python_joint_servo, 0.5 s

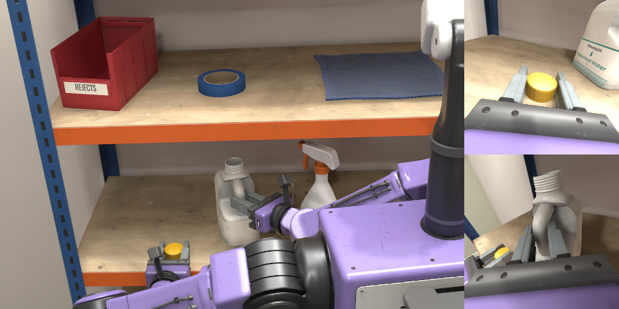R joints 90 -15 54 64 -29 52 122, 614 248 973, 78 62 -6, 62 -79 -1, 25. L joints 26 70 115 89 -103 44 153, 598 412 866, 99 -15 1, -15 -99 0, 47. Torso joints 760. Camera -707 340 1807, 88 -5 -47, -9 -99 -6
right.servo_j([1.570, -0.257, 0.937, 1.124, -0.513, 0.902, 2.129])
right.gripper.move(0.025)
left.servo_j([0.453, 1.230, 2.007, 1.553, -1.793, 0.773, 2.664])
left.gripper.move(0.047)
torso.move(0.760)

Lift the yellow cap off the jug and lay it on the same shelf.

right.servo_j([1.568, -0.259, 0.934, 1.119, -0.522, 0.906, 2.130])
right.gripper.move(0.047)
left.servo_j([0.452, 1.230, 2.006, 1.554, -1.792, 0.774, 2.661])
left.gripper.move(0.072)
